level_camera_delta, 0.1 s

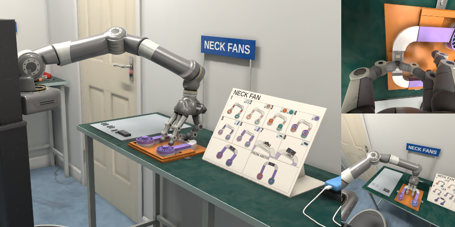R 66 546 1778, -9 99 -7, -81 -11 -57, 4, tips 0 -16 158, 30 95 176, 0 11 160, -30 95 176. Camera 1378, 0 24 97, 100 -1 0

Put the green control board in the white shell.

R498501498506500492496t500508495i500500500m500489493r500500499
